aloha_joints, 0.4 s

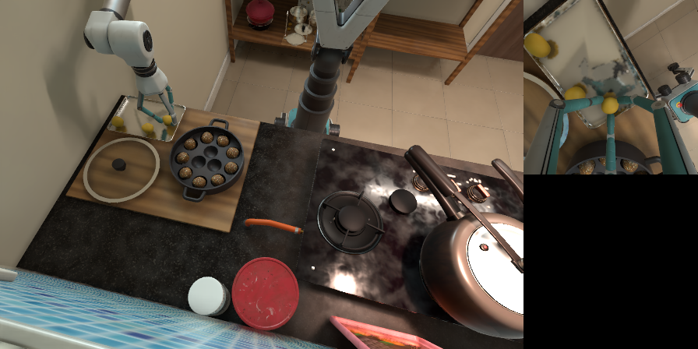R joints 79 97 -80 102 -90 84 73, 380 -528 40, 0 0 -100, -39 92 0, 30, tips 0 -22 199, 17 10 200, -20 11 200. Torso joints 294. Base. Camera 909 -160 759, -46 -4 -89, -13 99 2
[1.376, 1.696, -1.393, 1.784, -1.565, 1.469, 1.266, 0.17, 0.000, -0.022, 0.199, 0.017, 0.010, 0.200, -0.020, 0.011, 0.200, 0.294, 0.000, 0.000, 0.000]

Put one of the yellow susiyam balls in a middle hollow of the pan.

[1.387, 1.698, -1.371, 1.786, -1.559, 1.502, 1.267, 0.08, 0.000, -0.017, 0.198, 0.009, 0.005, 0.198, -0.013, 0.008, 0.198, 0.294, 0.000, 0.000, 0.000]
